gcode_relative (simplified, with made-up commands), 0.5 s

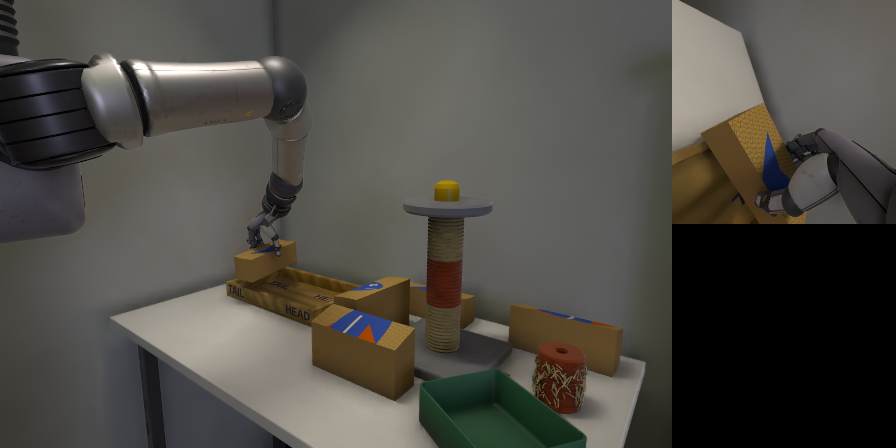R 543 92 856, 30 6 -95, -20 98 0, 49, tips 13 9 105, 17 71 106, 3 71 106, -11 71 102. Base. Camera -69 -677 1090, 73 66 -17, 66 -75 -1

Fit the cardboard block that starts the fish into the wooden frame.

G91 G1 X22.1 Y31.0 Z-11.1 A0.2 B-0.4 C-7.2 S34.3
M100 (thumb) 0.1 2.7 -1.9
M100 (index) 0.2 -2.0 -0.7
M100 (middle) -0.3 -1.2 -1.0
